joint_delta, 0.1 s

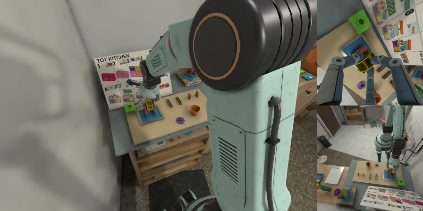R joints 7 11 111 -2 26 69, 510 -70 138, 38 -8 -92, 23 -96 17, 25, tips 0 -26 147, 8 5 140, -22 15 146. Torso joints 235. Camera 42 166 634, 58 -38 -72, -55 -84 0

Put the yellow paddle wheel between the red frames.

R500500500501499499516t500495500i514508505m495501500
